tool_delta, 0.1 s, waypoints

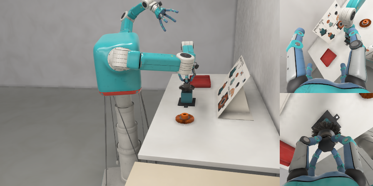R 262 545 1482, -1 100 1, -97 -1 24, 38, tips 0 -25 124, 25 0 123, 0 27 124, -27 0 124. L 194 198 1707, 67 59 -45, -49 -11 -86, 126, tips 0 73 123, 73 0 123, 0 -73 123, -73 0 123. Base. Camera 709, -3 38 92, 100 8 0

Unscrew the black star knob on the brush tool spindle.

R500501500500500498482t500523487i471500483m500469482r532500482 L500499500 B501500500
